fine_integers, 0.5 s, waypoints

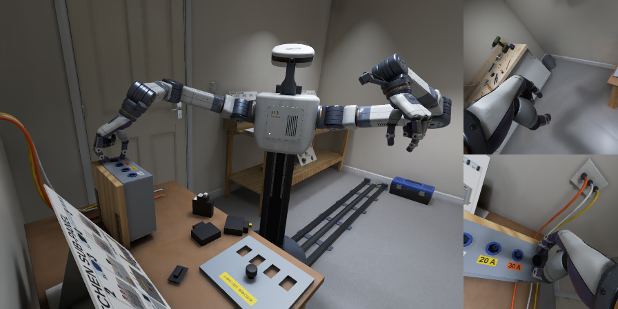R 617 -522 230, 0 0 -100, 68 -73 0, 34, tips 15 23 124, 24 73 125, 6 70 125, -10 40 64, -21 39 57. L 500 330 339, 0 0 -100, -87 -50 0, 26, tips 15 -19 125, 15 -75 125, 6 -43 74, -10 -40 66, -22 -39 59. Base. Camera 1222 20 497, -92 -22 -32, -25 97 4
61651,-52213,23009,-29188,-11544,-13,3370,1509,2307,12421,2356,7314,12492,581,7038,12530,-976,4005,6405,-2131,3925,5670,49968,32976,33910,-27202,15688,3,2555,1483,-1861,12461,1523,-7482,12520,607,-4349,7406,-1029,-3963,6578,-2189,-3930,5913,0,0,0

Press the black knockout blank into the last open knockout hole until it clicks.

61568,-52108,24193,-29188,-11549,-24,3246,1495,2341,12420,2356,7107,12491,579,7027,12533,-982,3984,6520,-2119,3905,5965,49961,32981,33909,-27201,15688,2,2581,1505,-1842,12459,1518,-7464,12517,582,-4383,7375,-1033,-3973,6588,-2165,-3921,5909,5,1,0
